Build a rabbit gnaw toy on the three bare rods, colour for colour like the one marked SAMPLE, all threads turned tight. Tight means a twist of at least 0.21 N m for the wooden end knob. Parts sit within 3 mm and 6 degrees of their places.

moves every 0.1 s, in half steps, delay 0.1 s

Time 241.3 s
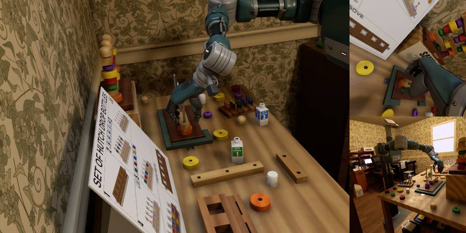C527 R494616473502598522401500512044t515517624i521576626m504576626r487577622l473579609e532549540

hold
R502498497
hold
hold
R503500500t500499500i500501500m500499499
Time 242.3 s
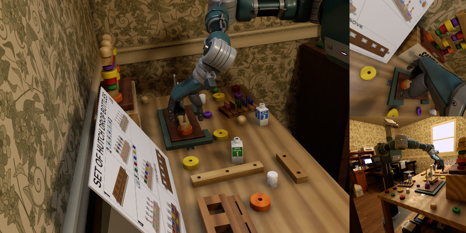C527 R494614471503598517401500515057t515501625i518594626m505552603r488553606l476559604e532548540

Rr501498480l501495474
Rm500499496l500501489
Rr500500498
Rm500500499r500500498l500501497
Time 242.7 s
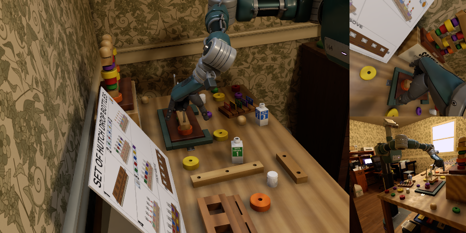C527 R494614471503598517401500515072t515488623i515606624m506543575r490540568l479538562e532548540

Rr500500499
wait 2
R504504481493506503500t500509502i500498501
R505510462482514504500t500514502i499492502
R506518440464530509500t500516501i499489501
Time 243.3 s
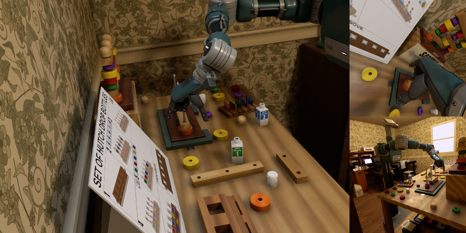C527 R495614469503599514402500518067t515492624i515604624m506544575r490540566l478539560e532548539

R506524430450542515500t500511500i500488501
R509540430442548522500t500503500i500490500
R508552437444548526500t500502500i500496500
R508554454456538523500i500501500e507554476
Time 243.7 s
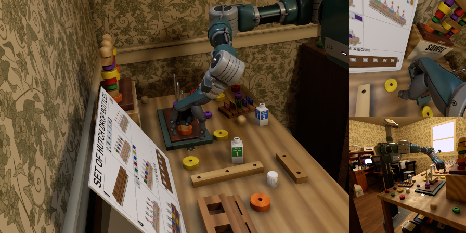C527 R495621454490598481411499546047t515505625i515589626m506544575r490540566l478539560e532558534

R507544473471524516500t500506500i500498500m500500499r500500499l501500499
R505524489486512510500t500501500i500499500m500500499r500500499
Rt500503500i500497500
R503500500t500498500i500499500m500500501r500500501
